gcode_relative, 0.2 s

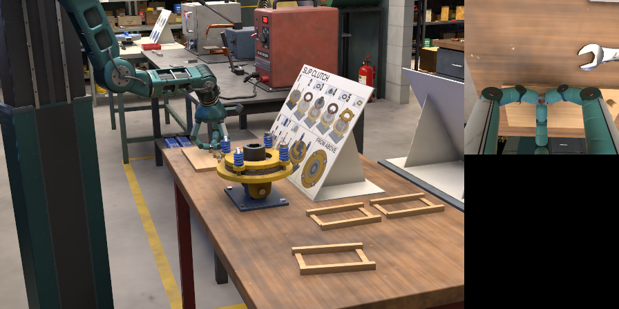R 85 421 18, 0 0 -100, 60 -80 0, 13, tips 0 -15 136, 13 8 136, -13 8 136. Base. Camera 1456 -641 529, -74 61 -29, 65 76 -4

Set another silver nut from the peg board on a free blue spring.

G91 G1 X8.2 Y-4.7 Z28.8 A3.2 B-0.2 C-0.8 S0.0
